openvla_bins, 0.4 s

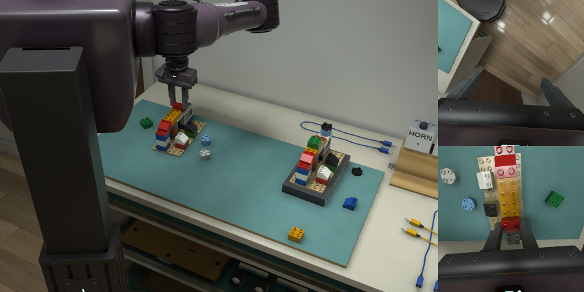R -125 -135 1621, -1 80 60, -92 -25 32, 30. L -688 -376 1373, -1 80 60, -100 2 -5, 110. Base. Camera 991, 1 -80 -60

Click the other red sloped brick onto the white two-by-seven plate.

128 135 132 128 128 128 1 128 128 128 128 128 128 255 128 128 128
